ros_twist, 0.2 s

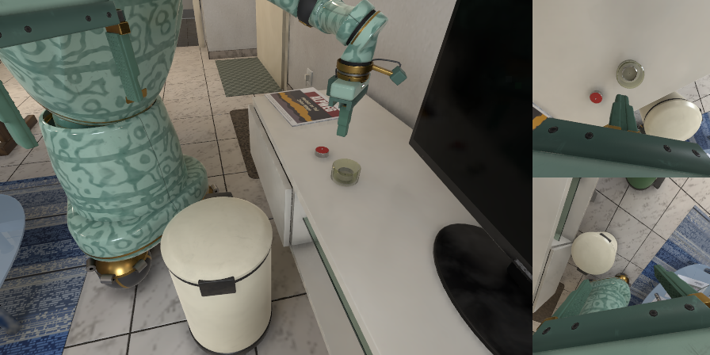R 475 -261 730, 0 1 -100, 0 -100 -1, 110. L 622 187 540, -1 0 -100, 0 -100 0, 0. Camera 788 -399 855, -43 67 -61, 85 53 -1

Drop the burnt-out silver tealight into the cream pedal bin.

right_twist: {linear: {x: 0.000, y: 0.000, z: 0.000}, angular: {x: 0.00, y: 0.00, z: 0.00}}
right_gripper: {position: 0.110}
left_twist: {linear: {x: 0.079, y: -0.062, z: -0.134}, angular: {x: 0.00, y: 0.00, z: 0.00}}
left_gripper: {position: 0.000}
